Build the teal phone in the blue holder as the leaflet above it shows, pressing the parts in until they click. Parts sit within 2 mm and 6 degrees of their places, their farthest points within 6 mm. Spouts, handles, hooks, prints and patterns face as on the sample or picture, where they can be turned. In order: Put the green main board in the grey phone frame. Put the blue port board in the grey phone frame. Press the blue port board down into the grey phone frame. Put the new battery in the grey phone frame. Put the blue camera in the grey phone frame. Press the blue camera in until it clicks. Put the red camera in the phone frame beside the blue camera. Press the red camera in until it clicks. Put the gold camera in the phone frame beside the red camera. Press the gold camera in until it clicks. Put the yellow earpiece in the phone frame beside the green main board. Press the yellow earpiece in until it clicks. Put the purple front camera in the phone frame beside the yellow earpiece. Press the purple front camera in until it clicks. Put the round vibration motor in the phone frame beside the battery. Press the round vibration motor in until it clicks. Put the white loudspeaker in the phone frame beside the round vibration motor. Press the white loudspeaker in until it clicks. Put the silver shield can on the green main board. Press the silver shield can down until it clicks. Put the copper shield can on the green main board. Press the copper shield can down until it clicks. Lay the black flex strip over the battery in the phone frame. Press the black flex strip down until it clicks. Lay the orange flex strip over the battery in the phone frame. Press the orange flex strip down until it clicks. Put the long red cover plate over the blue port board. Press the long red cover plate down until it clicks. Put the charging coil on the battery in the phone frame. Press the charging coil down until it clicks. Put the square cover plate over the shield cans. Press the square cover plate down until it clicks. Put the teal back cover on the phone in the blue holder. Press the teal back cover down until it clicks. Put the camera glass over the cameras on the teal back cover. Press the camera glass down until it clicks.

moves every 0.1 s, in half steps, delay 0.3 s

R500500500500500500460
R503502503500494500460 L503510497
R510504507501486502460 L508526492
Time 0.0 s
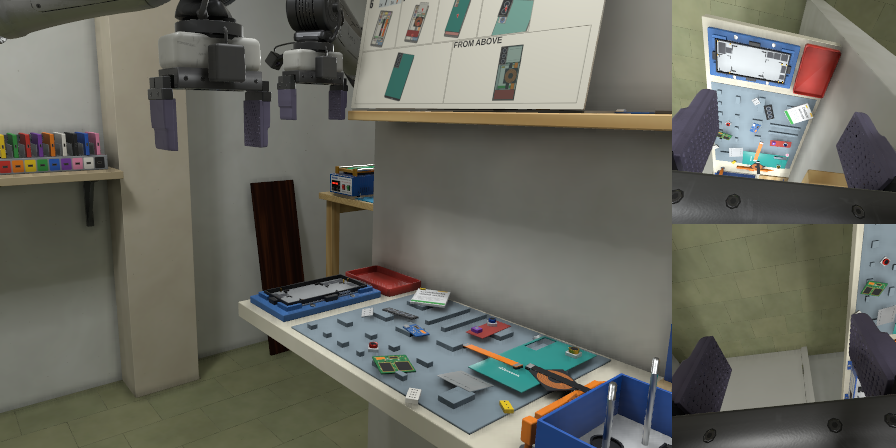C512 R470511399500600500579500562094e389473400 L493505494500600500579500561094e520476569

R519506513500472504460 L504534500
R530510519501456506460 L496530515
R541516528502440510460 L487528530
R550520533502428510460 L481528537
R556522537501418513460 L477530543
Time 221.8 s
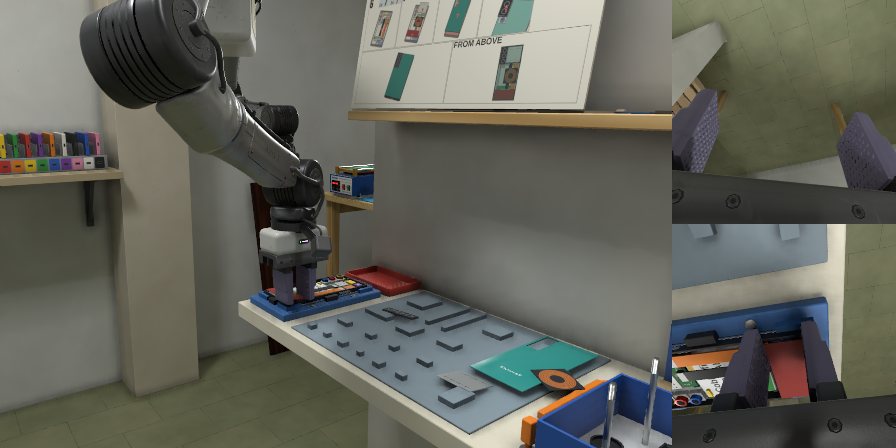C512 R488574453501600498421499439029e458486390 L468554588500600500488500599094e420494652

hold
hold
hold
hold
hold
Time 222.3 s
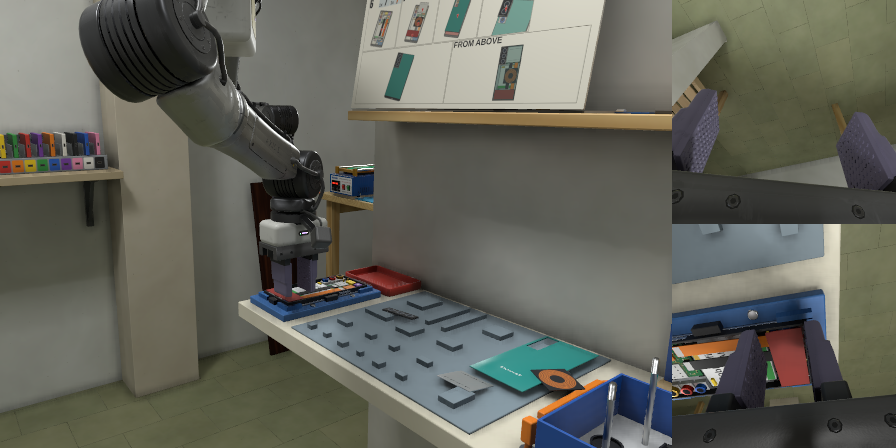C512 R488571453501600498421499439033e458484389 L468554588500600500488500599094e420494652

R492502512502500501468
R483506523
R478506527502502501500
R481506526504502502500
R489510515
R496514505
R499518502
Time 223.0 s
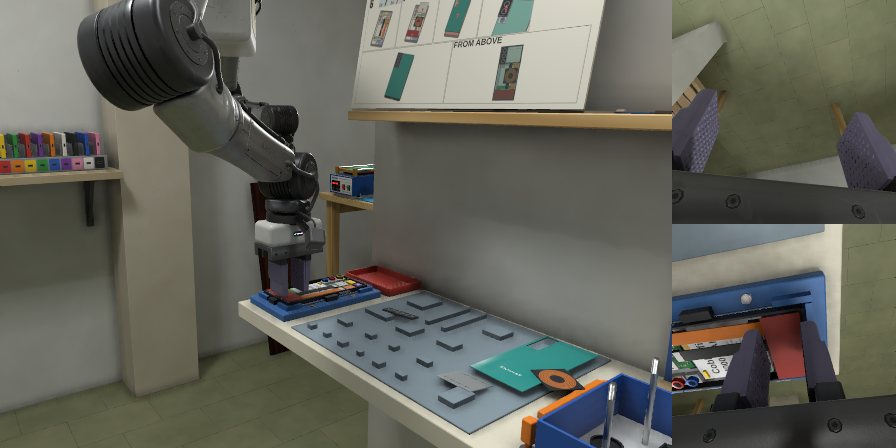C512 R484572458500600499420500440018e456488392 L468554588500600500488500599094e420494652

R500520500
R500526500
R500530500
R500532500
hold
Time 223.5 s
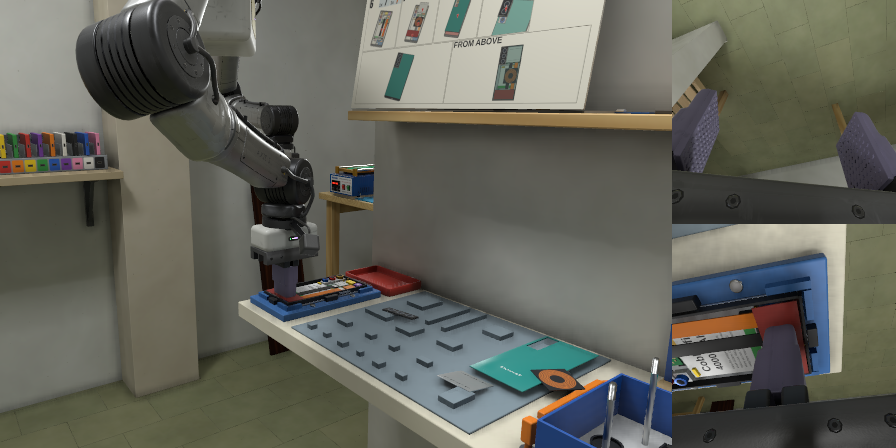C512 R483574459500600500420500440000e455489393 L468554587500600500488500599094e420494652

hold
R503510499
R511492492499502502540
R539482470500506500540
R569478446500512500540
R583486437500514500540
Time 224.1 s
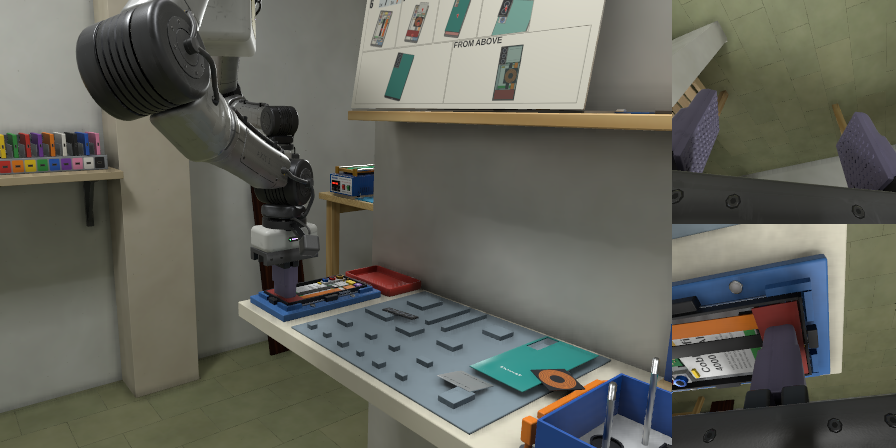C512 R483574459499600500420500440000e456489392 L468554588500600500488500599094e420494652

R583496437500514500540
R583500437499514502536
R586500434499514502500
R586500434500514500500
R583500435500514500500
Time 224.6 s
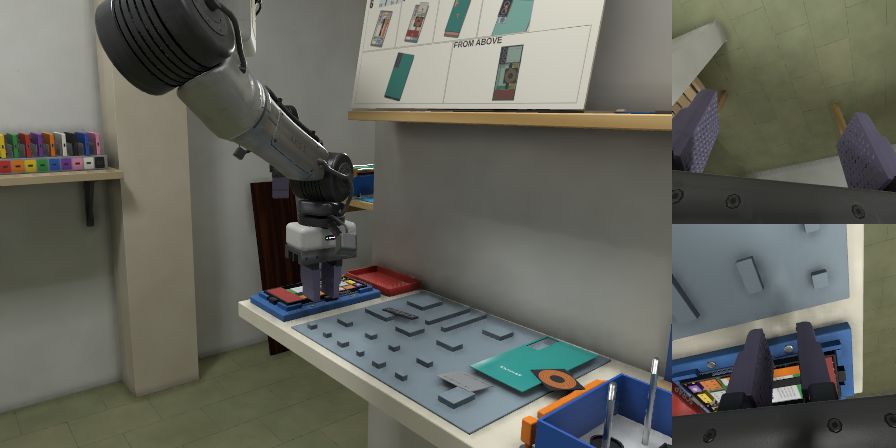C512 R503571444499600500414499450031e465480387 L468554588500600500488500599094e420494653

R583500437498514499500
R585500436498514499500e523510508
R583500435499514502500
R583500437499514502500
R583500435500514500500
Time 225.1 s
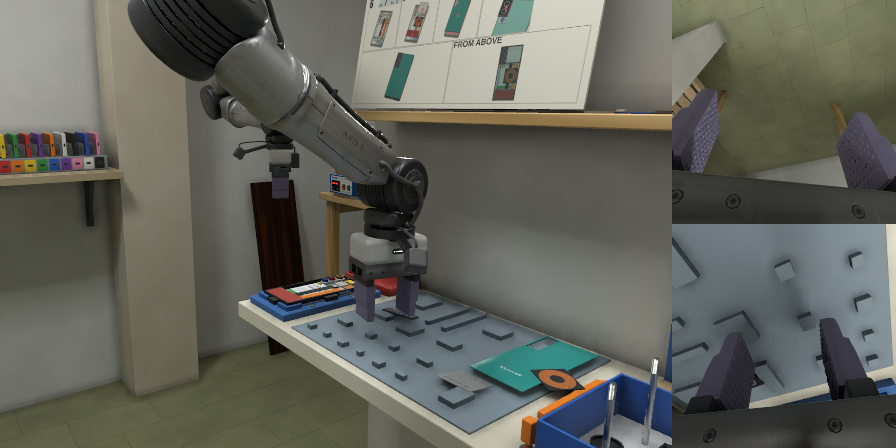C512 R526571426498600499408498462053e473479387 L468554588500600500489500599094e420494652

R583500435498514499500
R583500435497514501500
R583500437500514500500
R578500442498514499500
R569502448497512501500
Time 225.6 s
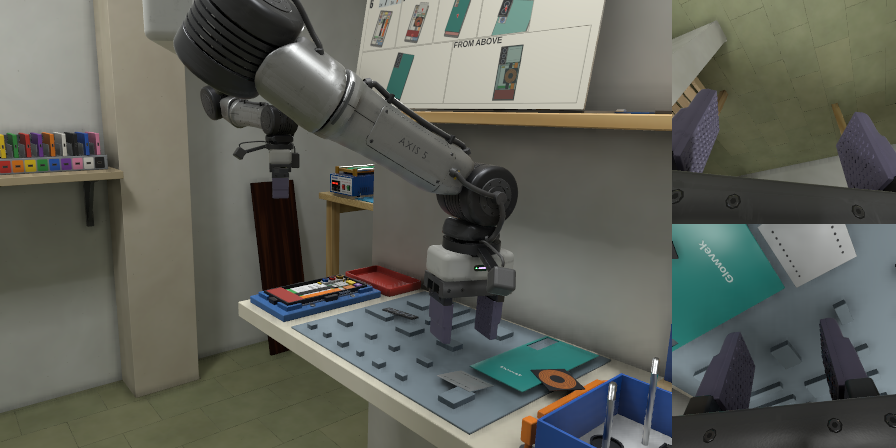C512 R549571408497600500403497475053e483484393 L468554588500600500488500599094e420494653

R552504460497508501500
R534504474498506499500 L500500500
R515504487
R504502495
hold
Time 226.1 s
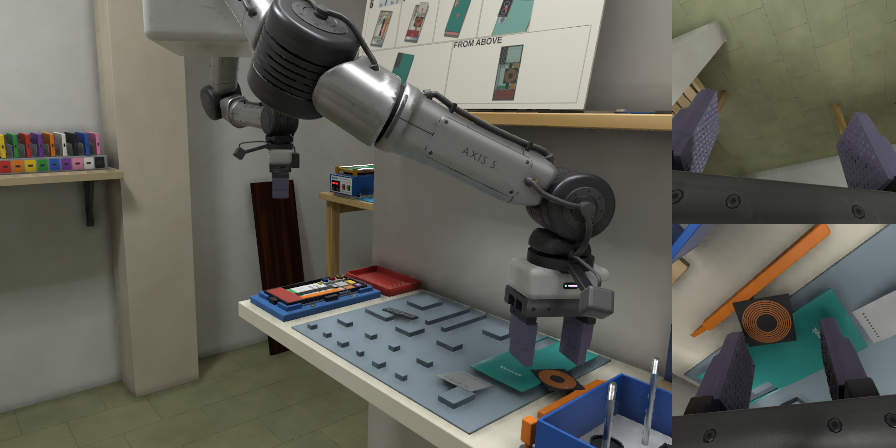C512 R567571394496600500401496485053e497488403 L469554588500600500489500599094e420494652

hold
R499514502
R501524503
R502526505500498500500
R501520503
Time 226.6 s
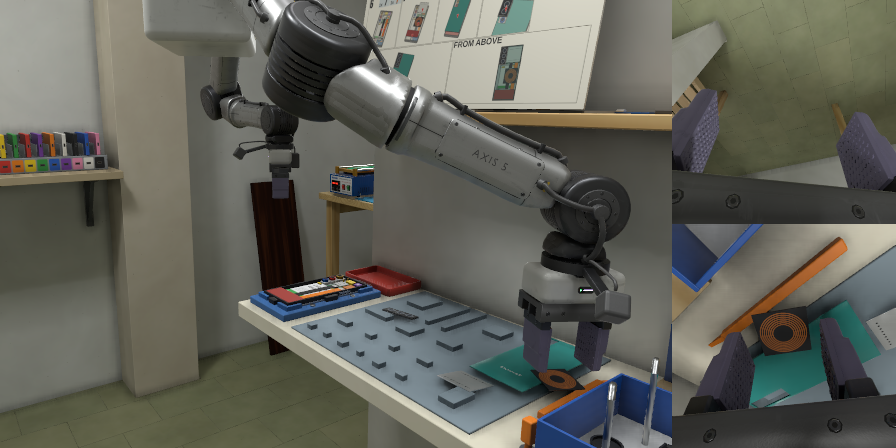C512 R568573393497600499401496486053e498489404 L468554588500600500488500599094e420494652

R500512500
hold
R501502498
R501502498500500500497
hold
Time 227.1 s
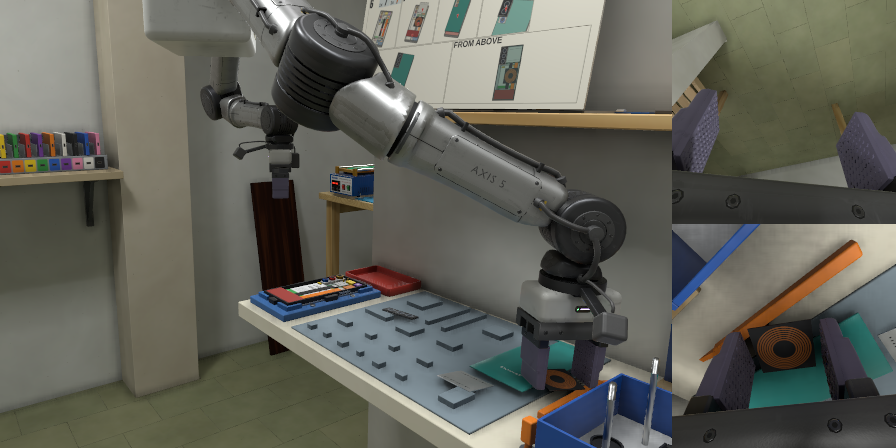C512 R569577394496600499401496485054e500491407 L468554588500600500488500599094e420494652

R500500500
hold
R500502500498500499497
hold
R500502500500500500497
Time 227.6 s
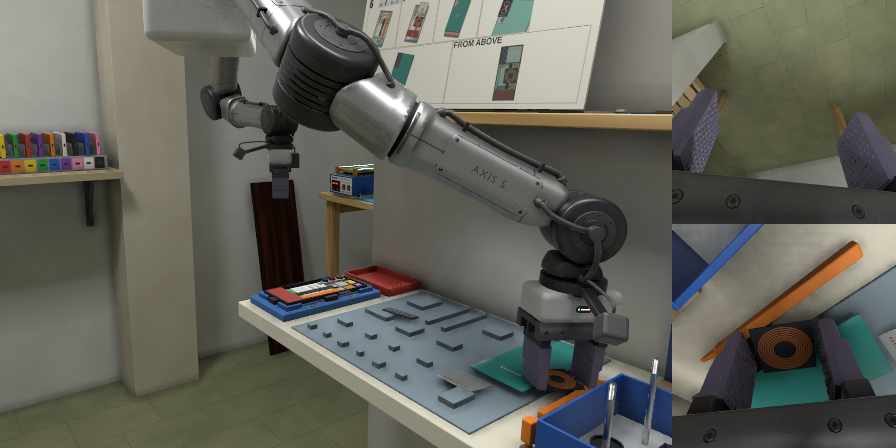C512 R569577394496600499401496485051e500491407 L468554588500600500488500599094e420494652

hold
R500500500501500498497
hold
R500502500500500500497
hold
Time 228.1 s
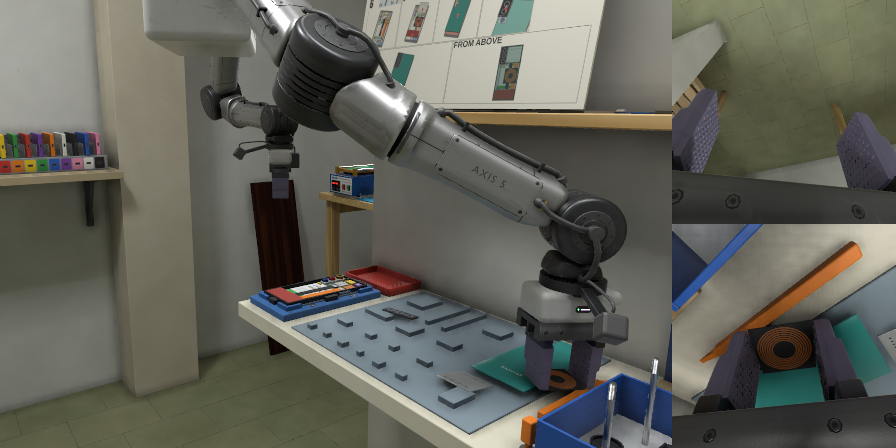C512 R569577394497600499401497485044e500491407 L468554588500600500488500599094e420494652

R502502501500500500497
hold
hold
R498482504
R490464511498498499500
R467468529499494497497
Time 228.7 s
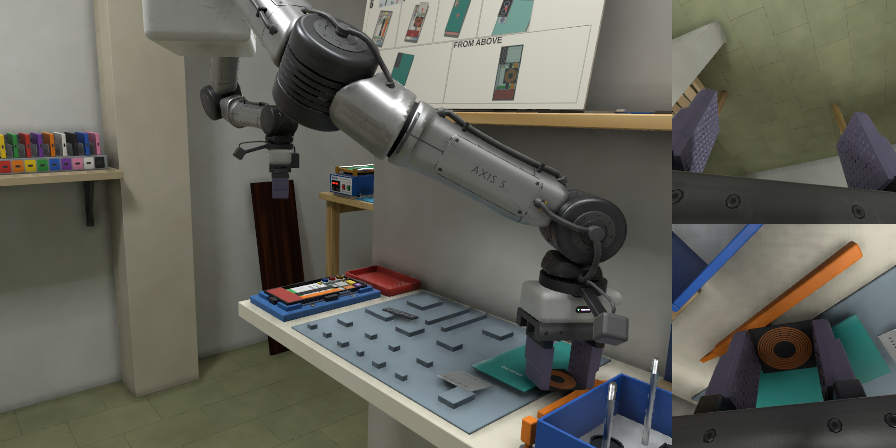C512 R569577394496600499401496485044e500491407 L468554588500600500489500599094e420494652

R442482552501490498500
R428494568500486500500
R427498572498484499500
R428500572501486498500
R427502572501486498500
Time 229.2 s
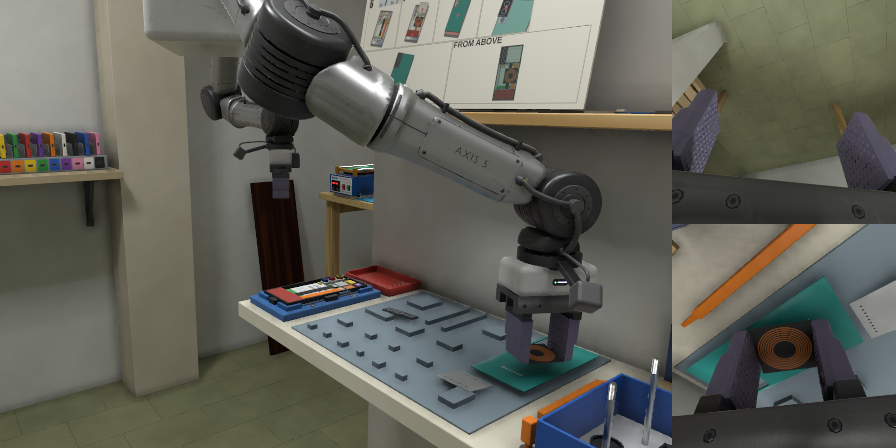C512 R560571402498600498402497480044e487486396 L468554588500600500488500599094e420494652

R426502573500486500500
R427502572500486500500
R427500570498486499500
R427500570498484499500
R427502572501486498500
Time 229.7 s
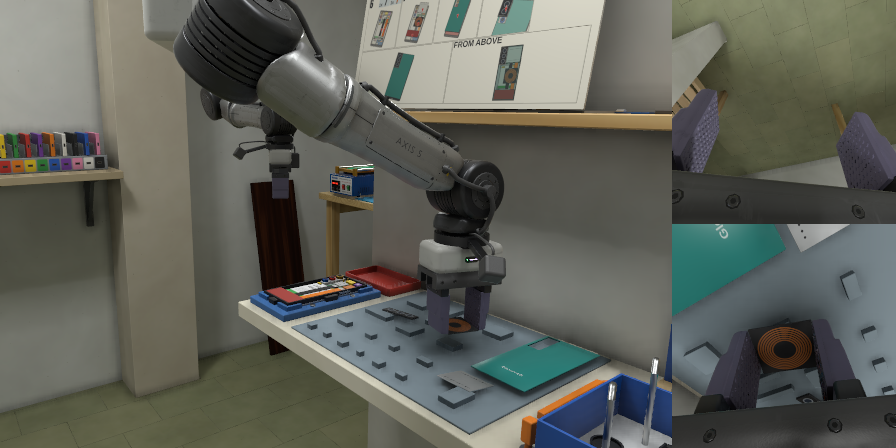C512 R540571422500600497406499466044e477483391 L468554588500600500488500599094e420494652

R427502572501486498500
R427500570500486500500
R429500571498486499500
R429502571498486499500
R430502569498486499500
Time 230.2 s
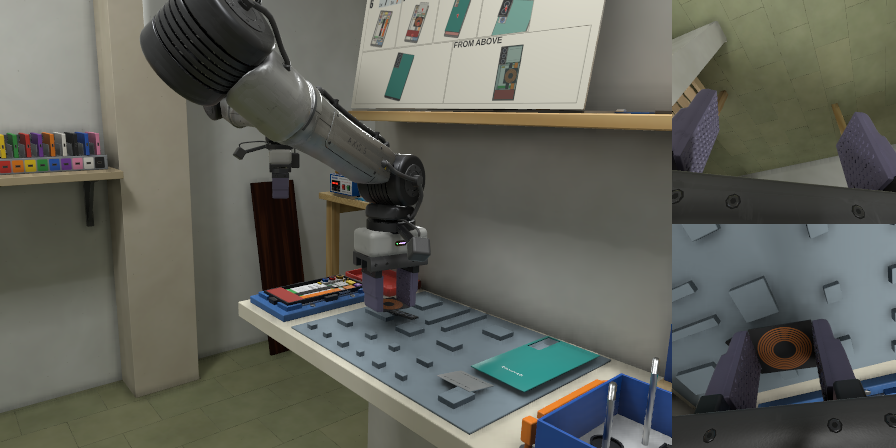C512 R520571441502600496411500453044e470485391 L468554588500600500488500599094e420494652

R436500561498488499500
R448502551500490500500
R463508536500492500500
R478512523500494500500
R489508510
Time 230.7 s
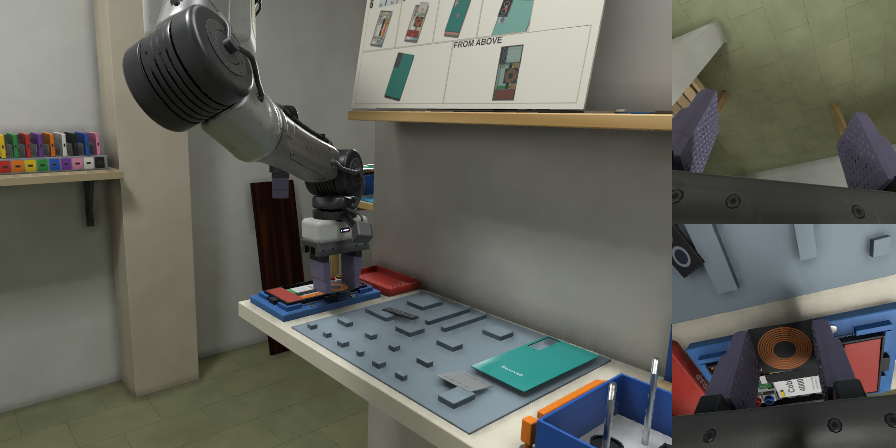C512 R501571460504600495418500443044e464493396 L468554588500600500488500599094e420494652

hold
hold
hold
R500504500498500499500
R498508499496500498500
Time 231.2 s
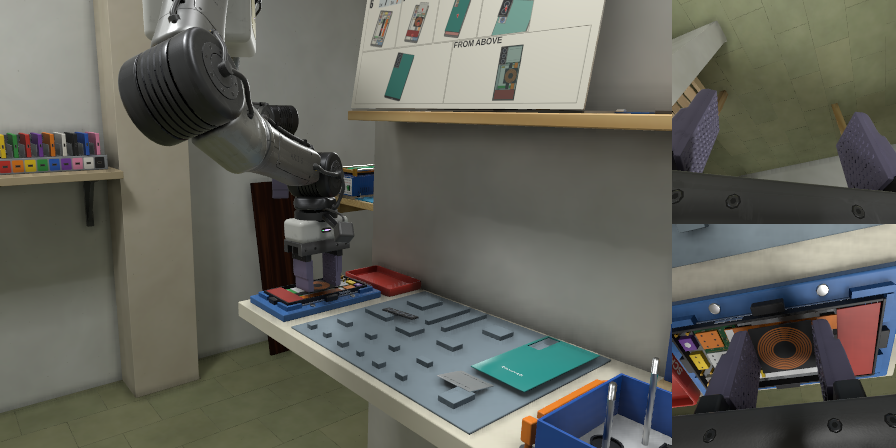C512 R497572464504600495420500440044e463496398 L468554588500600500488500599094e420494652

R498508499
R500506500
hold
R500500500500500500510
R500500500500500500504
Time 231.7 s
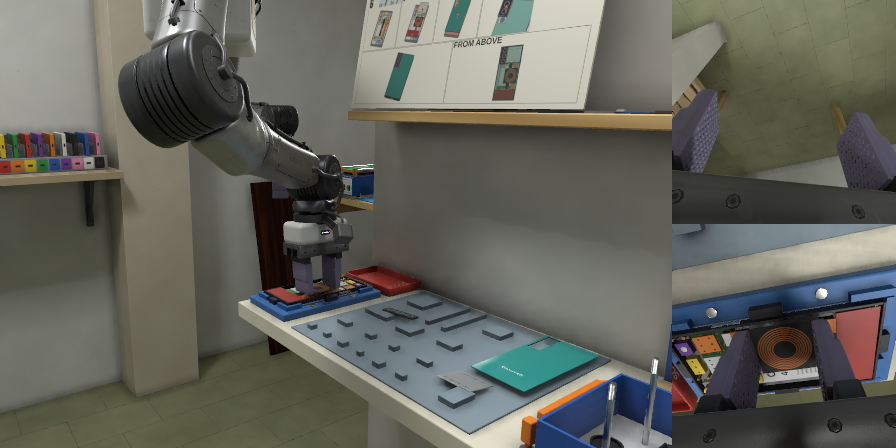C512 R497574464504600494420500440044e463496398 L468554588500600500488500599094e420494652

R500498500
R500488500
R500480500
R500484500
hold
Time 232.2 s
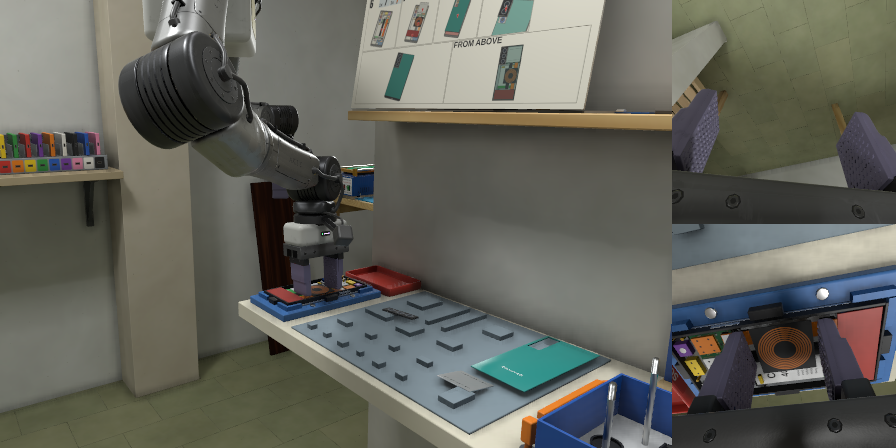C512 R497574464504600493420499440048e463496398 L468554588500600500489500599094e420494652

hold
hold
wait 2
R499506502506500505460
R497510505514500509460
R498506504510500507460
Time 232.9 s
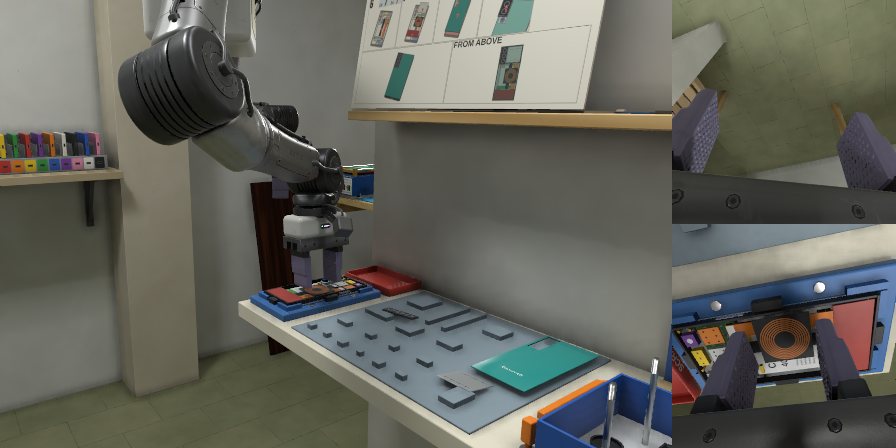C512 R497571464504600493420500440048e463495397 L468554588500600500488500599094e420494652

hold
R500506500500500500460
R500514500
R500518500
R500520500
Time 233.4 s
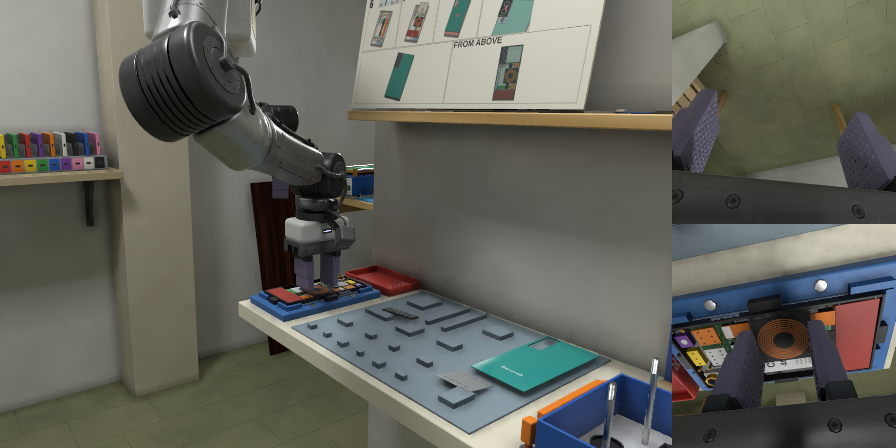C512 R496572464500600500420500440028e464495397 L468554588500600500488500599094e420494652

R498524499
R498532499
hold
hold
hold
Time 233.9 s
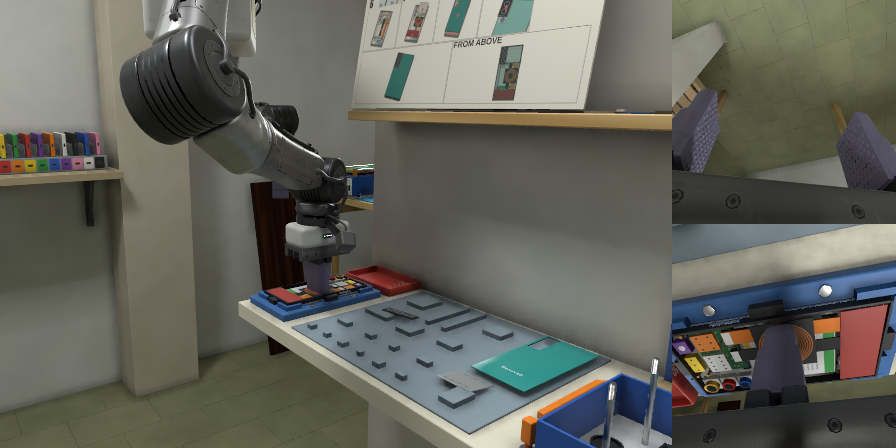C512 R496574465500600500420500440000e463495398 L469554587500600500489500599094e420494652

R499510497
R505490489497506501540
R524480458496526503540
R547478427496544503540
R559486413496554503540e502460472
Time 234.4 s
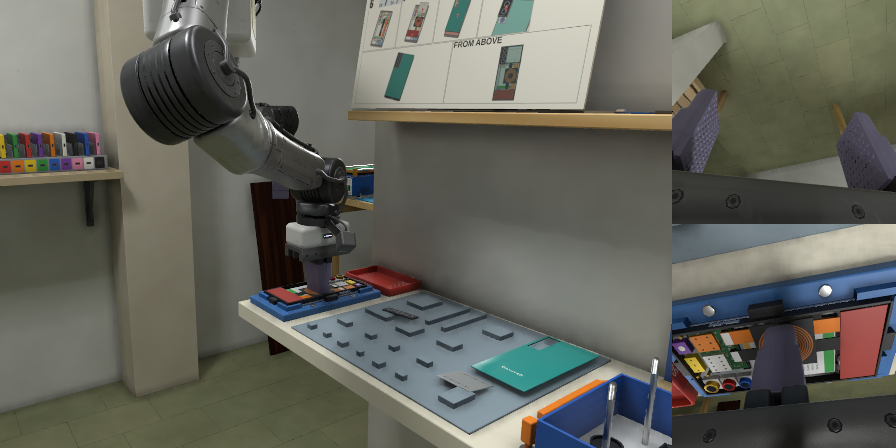C512 R497574464499600499419499441000e464495397 L468554588500600500488500599094e420495652

R560496411494556504540
R557500412494556504540
R562500410493558501538
R562500410493558501500
R560500411492556503500
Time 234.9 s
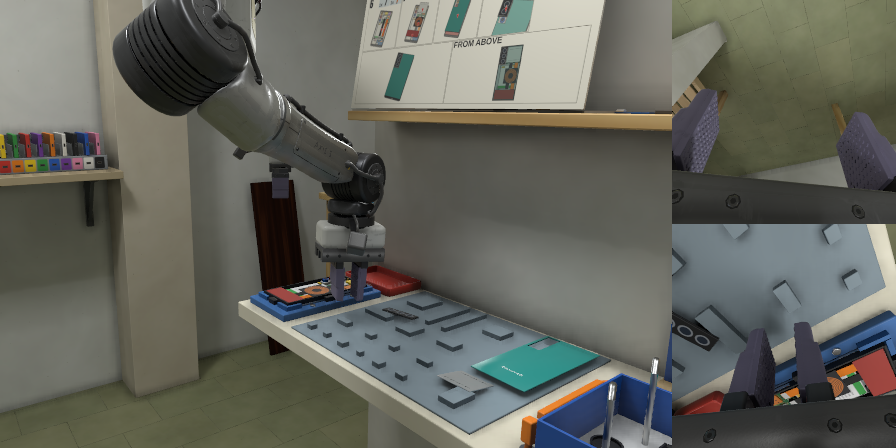C512 R511571441495600496401495487028e466485390 L468554588500600500488500599094e420494652

R559500413490556502500
R560500411491556500500
R560500411489556499500
R559500413489556499500
R552500423491550500500
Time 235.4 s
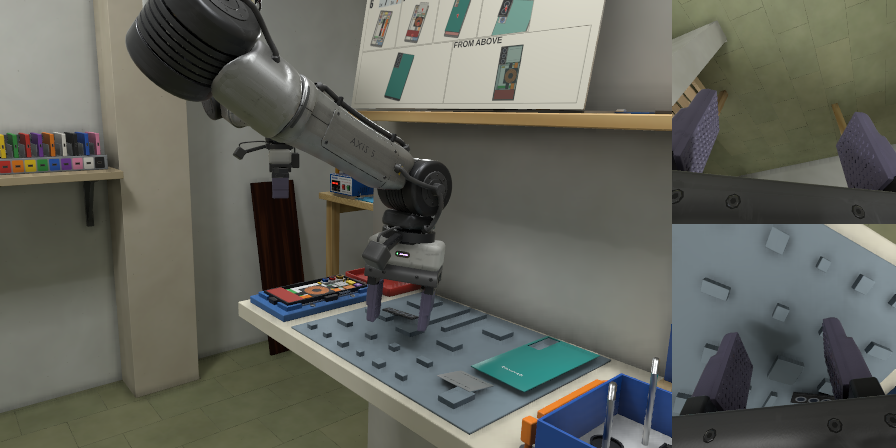C512 R528571417490599493409494541057e470483389 L468554588500600500488500599094e420494652

R544502434491542500500
R531508453492530498500
R521512470495518497500
R509510486
hold
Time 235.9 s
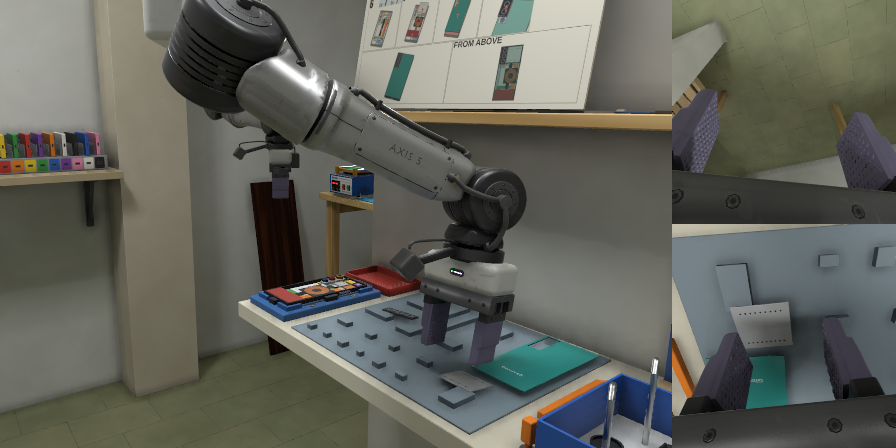C512 R541571397487599490435499576057e476487393 L469554588500600500488500599094e420494652

R500500500499500502500
hold
R500500500500500500500
R500502500
R500512500
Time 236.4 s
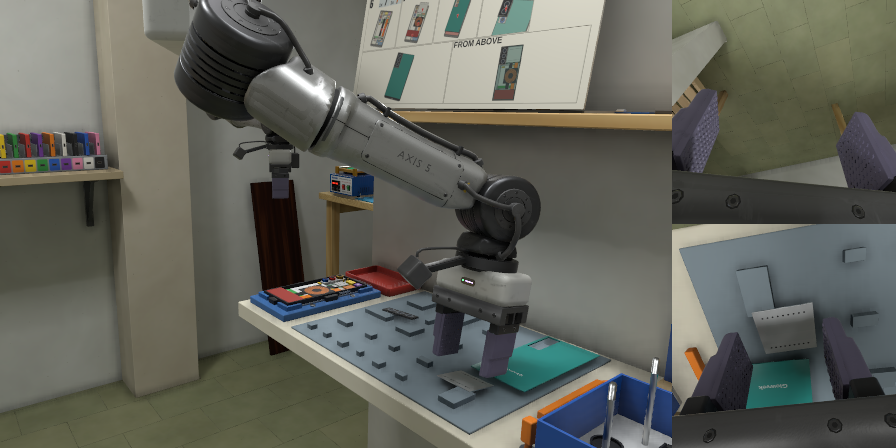C512 R543572395486598489438500578057e477488394 L468554588500600500488500599094e420494652

R499524502
R498526504
R499522502
R501512498
hold
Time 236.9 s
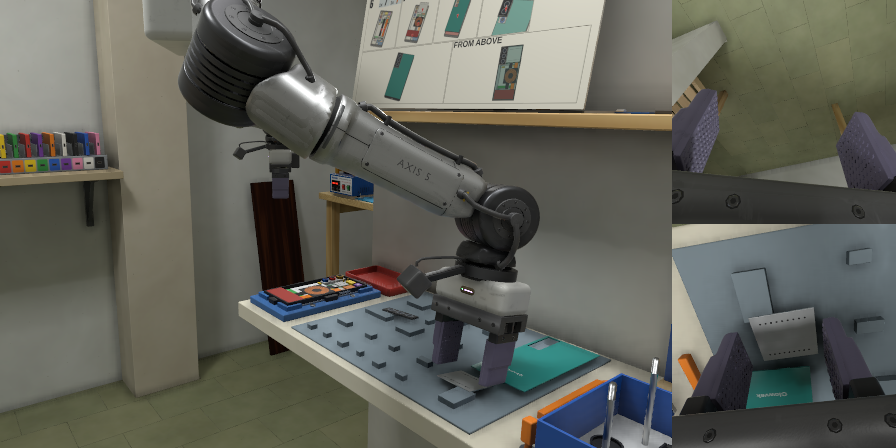C512 R542577395486598489438500578057e478490396 L468554588500600500488500599094e420494652

hold
R499502502500500500497
hold
R500500500
R500500500500500500497
hold
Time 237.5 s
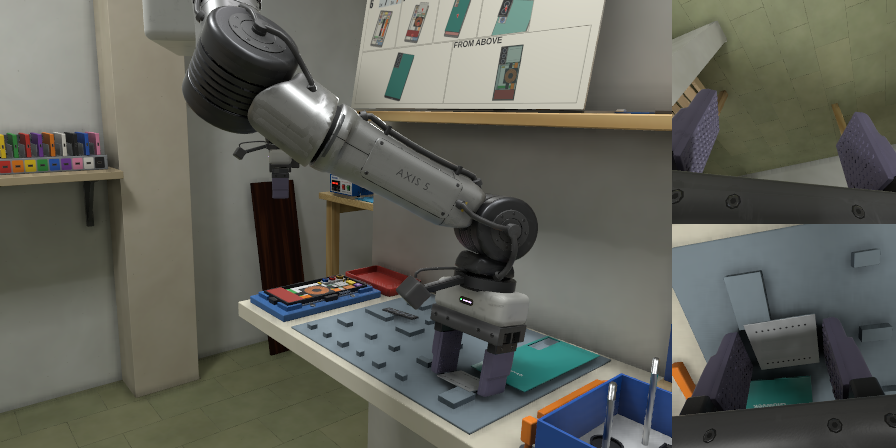C512 R542578395486598489438500578055e478491397 L468554588500600500488500599094e420494652

R500500500500500500497
hold
R500500500500500500497
hold
R500500500500500500497
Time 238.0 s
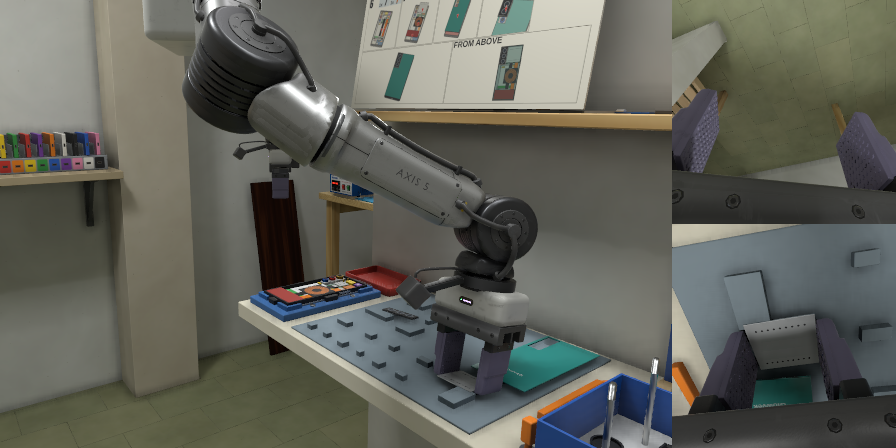C512 R542578395486598489438500578048e478491397 L468554588500600500488500599094e420494652

hold
R500500500500500500497
hold
R500500500500500500497
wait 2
R499478502
R495456511
R481460540501500498500
R466478577504500495500
R456492599504500495500
R457498601504502495500
R458500599504502495500
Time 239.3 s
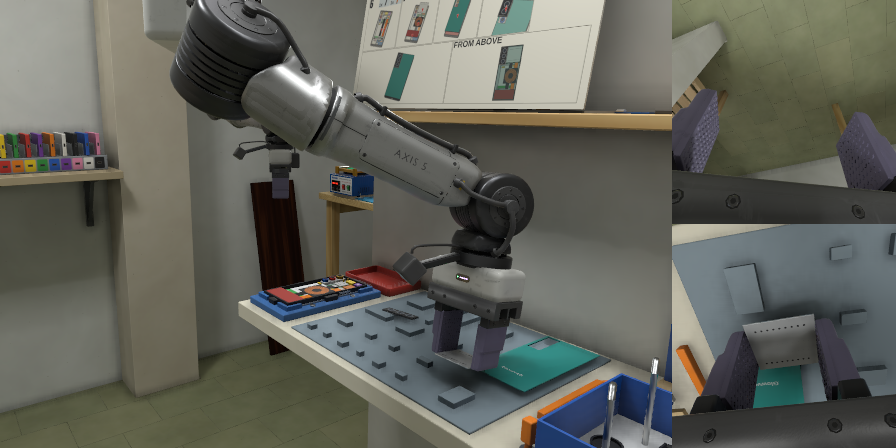C512 R540571401488599490438500578048e473487392 L469554587500600500488500599094e420494652

R457502601504502495500
R457502601504502495500e473532520
R457502601504500495500
R457502601504500495500
R458500599504502495500
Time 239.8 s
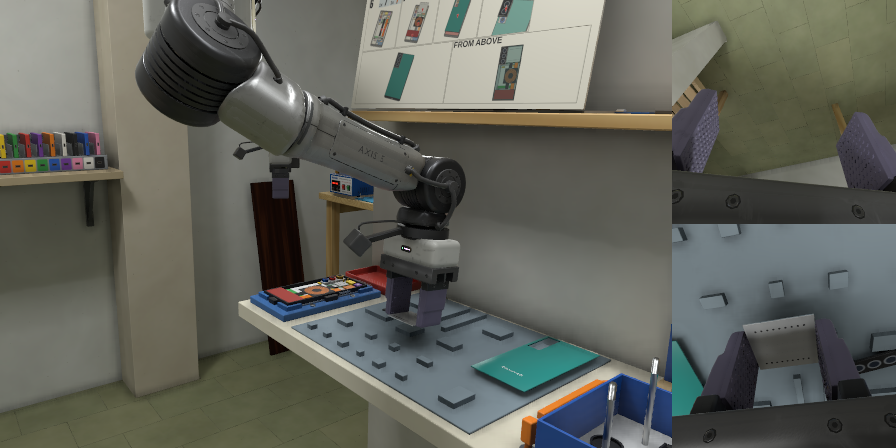C512 R528570429492599493439501579048e466492395 L468554588500600500488500599094e420494652

R458500599504502495500
R456502599504500495500
R459502591504500495500
R467502580504502495500
R476506560
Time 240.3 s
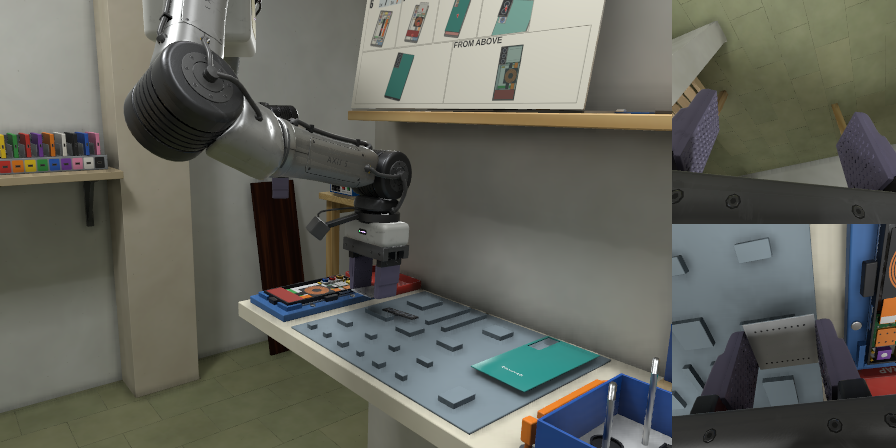C512 R516570457497600497439501580048e460503405 L468554588500600500488500599094e420494652

R485510537503500499500
R492506516
hold
R500500500
hold
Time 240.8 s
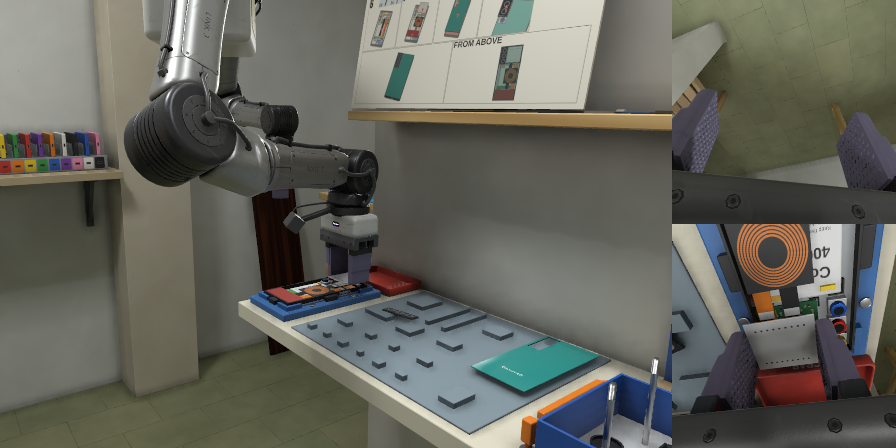C512 R509572474500600500440500580048e457509412 L468554588500600500488500599094e420494652

hold
R500504500
R502508501
R502508501
R500506500
hold
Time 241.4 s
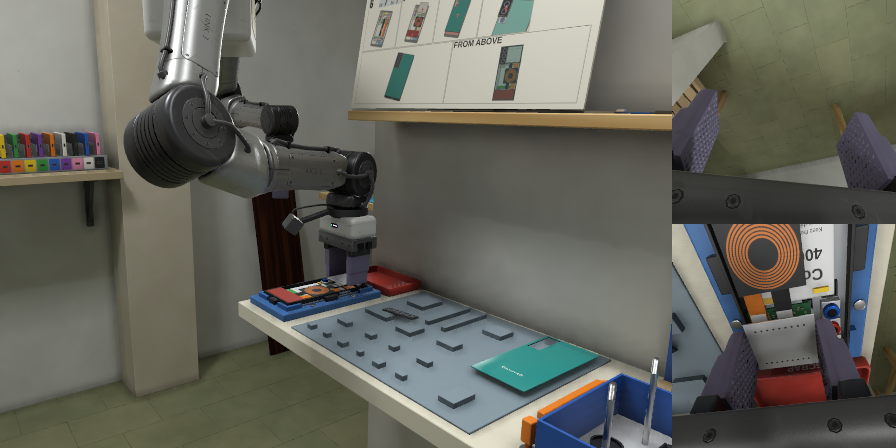C512 R509573474500600500440500580048e457510413 L468554588500600500488500599094e420494652

R500500500498500499504
R500500500
R500498500500500500500
R500488500
R500480500
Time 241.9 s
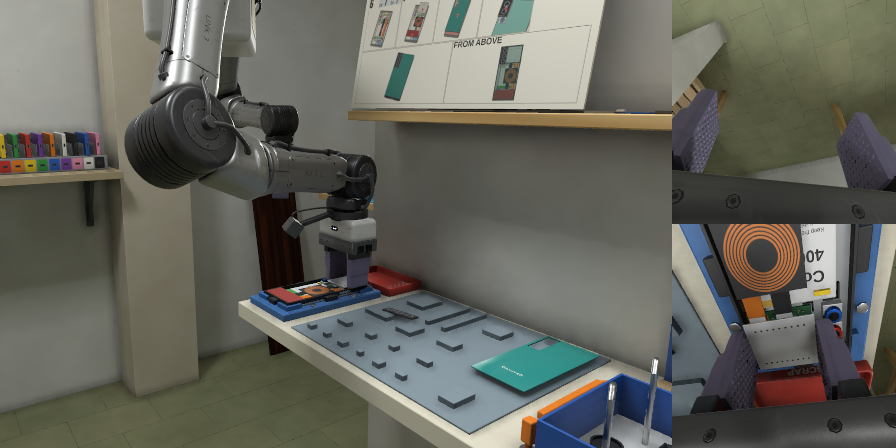C512 R509574474500600499440501580048e457510413 L468554588500600500489500599094e420494652

R500486500
hold
hold
R500500500
hold
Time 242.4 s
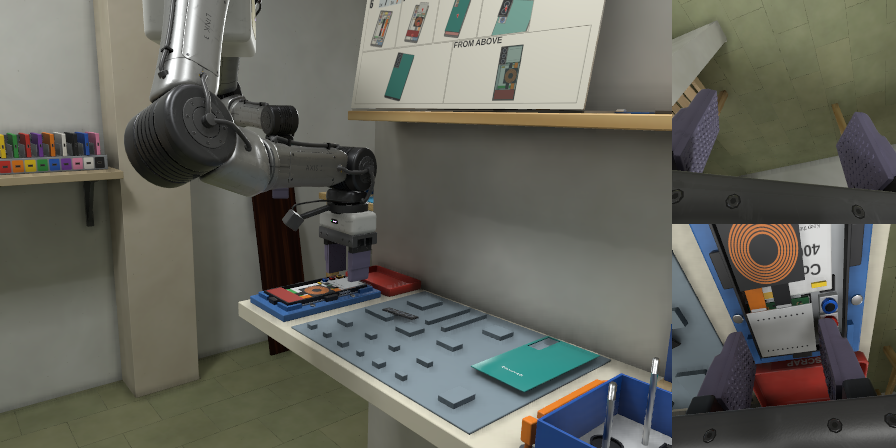C512 R508571474500600500440500580052e458509412 L468554588500600500488500599094e420494652

R500502500500500500460
R499508497500500500460
R498510499500500500460
R500506500
R500504500500500500460
R500510500500500500461
R500516500
R500520500
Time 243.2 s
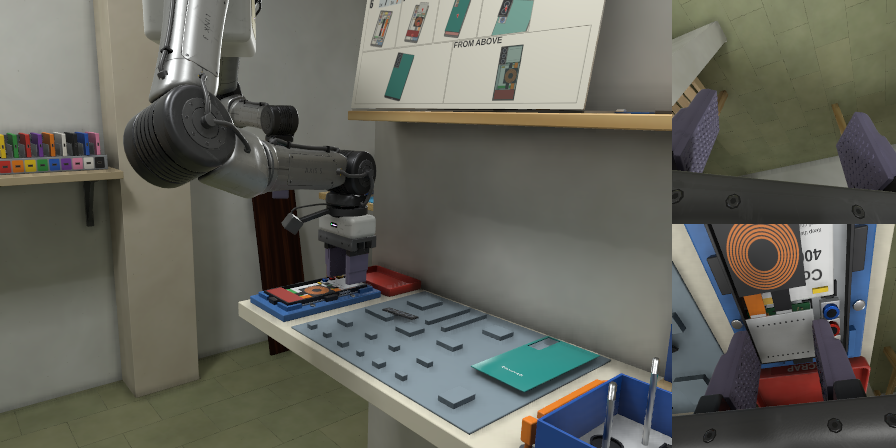C512 R508572474500600500440500580035e457509413 L468554588500600500488500599094e420494652

R500520500
R501528498
R501532498
hold
hold
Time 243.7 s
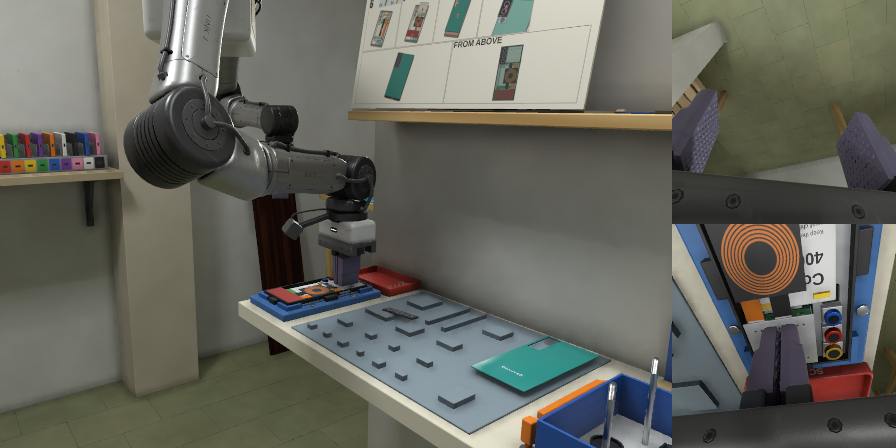C512 R508574474500600500440500580000e457510413 L468554587500600500489500599094e420494652

R501510498
R506492492500500500540
R526480468500500500540
R550474442500500500540
R564484426500500500540
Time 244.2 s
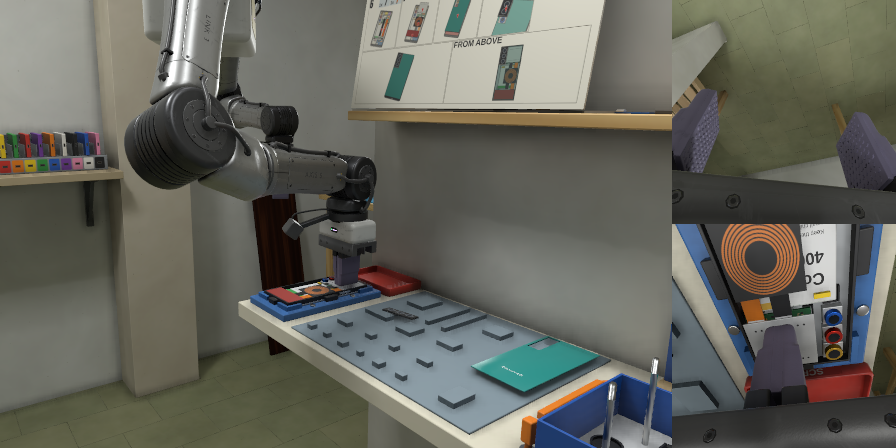C512 R509574474500600500440500580000e457510413 L468554588500600500488500599094e420495652

R566496425500500500540
R566500425500500500540
R565500422500500500540
R566498421500500500540
R567500423500500500537
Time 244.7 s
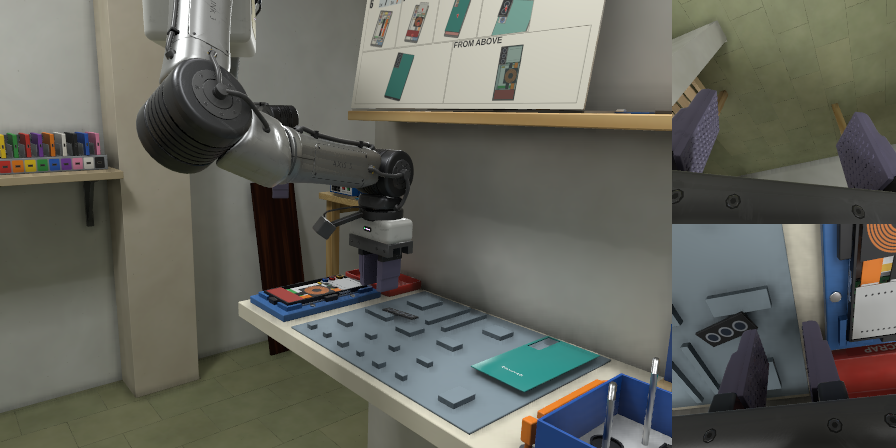C512 R525571455499600500440499580039e465502404 L468554588500600500488500599094e420494653

R566500425
R566500425
R565500422
R565500422
R566500425
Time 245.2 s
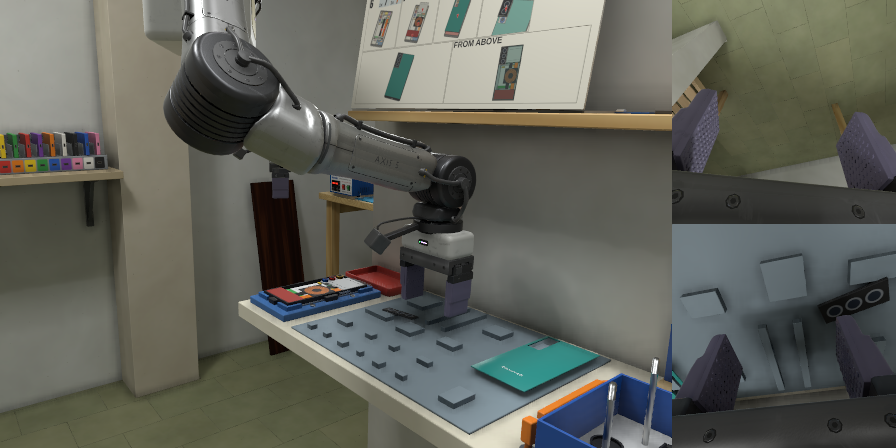C512 R543570434499600500440499580084e474496400 L468554588500600500488500599094e420494652

R565500427
R558500432
R549502443
R534508461
R521510474
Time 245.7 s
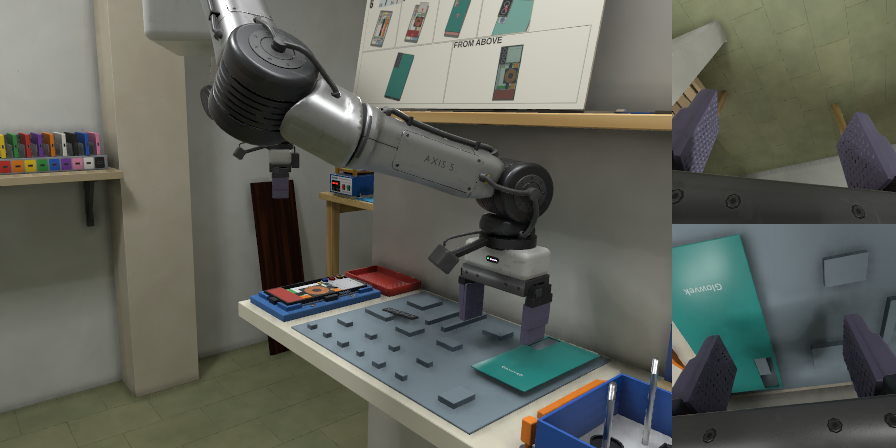C512 R561570413499600501440499580085e486494402 L469554588500600500488500599094e420494652

R510508489
hold
R500500500500502500500
hold
R500502500
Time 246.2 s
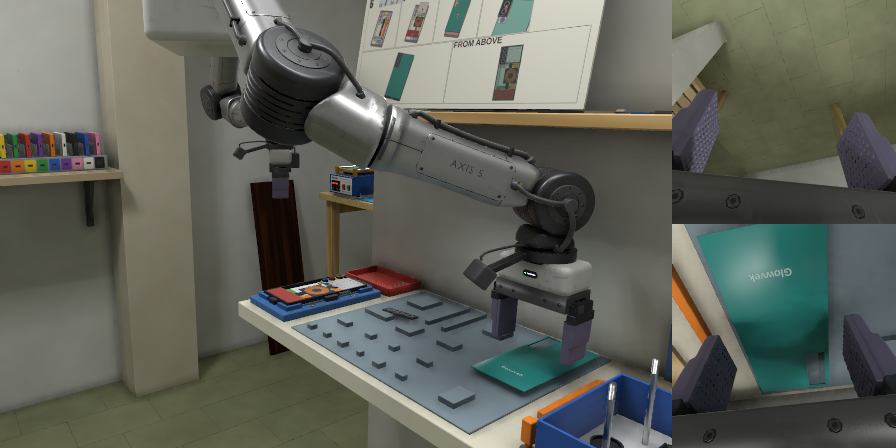C512 R566572407499600500440499580085e491495405 L468554588500600500489500599094e420494652

R504512502
R507522503499502497500
R507524503
R502522501
R498514499
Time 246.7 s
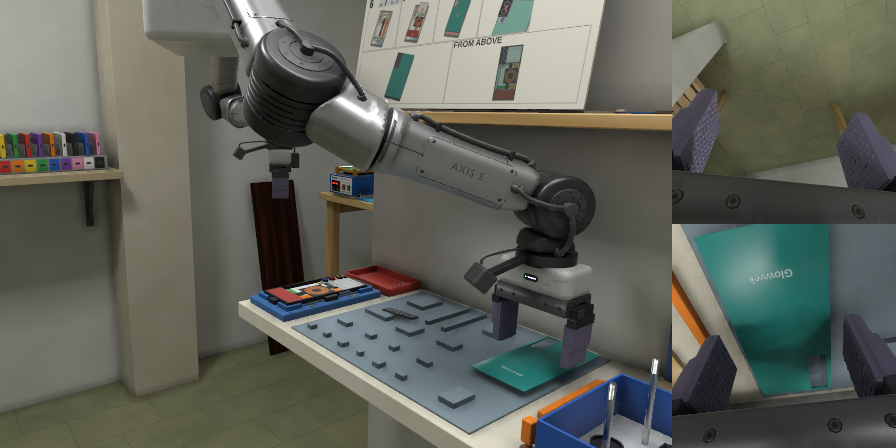C512 R567574407500600500441500581085e492496407 L468554588500600500488500599094e420494652

hold
hold
R500500500500500500497
hold
hold
hold
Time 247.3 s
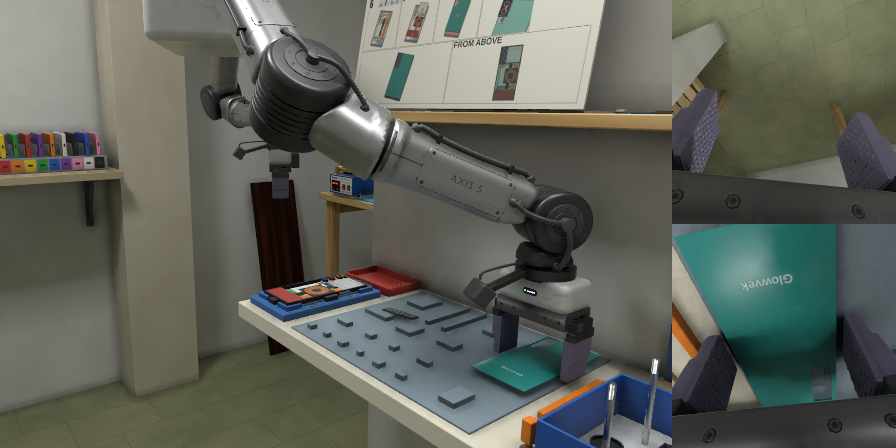C512 R567578407500600500441500581085e493497408 L468554588500600500488500599094e420494652

hold
R500500500500500500497
hold
R500500500500500500497
hold
R500500500500500500497
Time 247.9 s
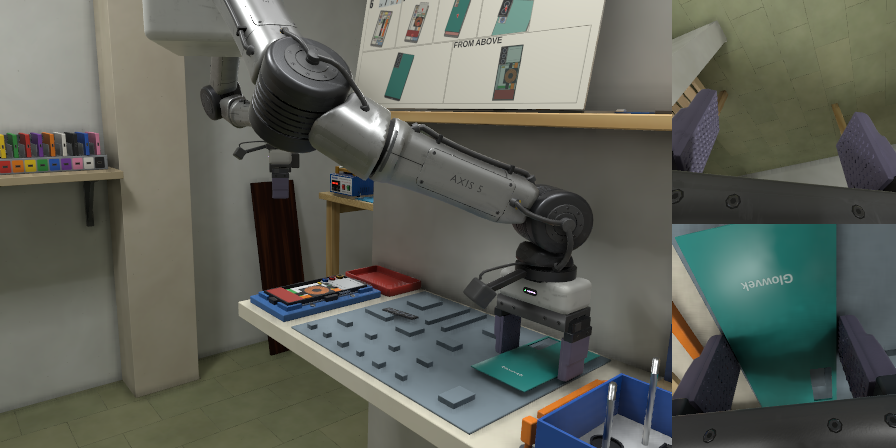C512 R567578407500600500441500581079e493497408 L468554588500600500488500599094e420494652

hold
R500500500500500500497
R500500500500500500497
R500500500500500500497
hold
R500500500500500500497
hold
R500496500
R496480503
R489464510
R464466530
R438480553
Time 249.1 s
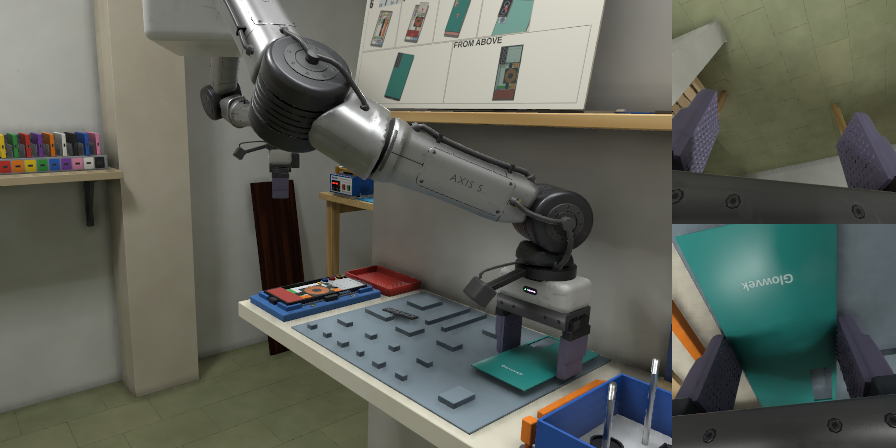C512 R567576408500600500441500581076e492496407 L468554588500600500488500599094e420494652

R420494566
R419498570
R421500569
R422500567
R419502570
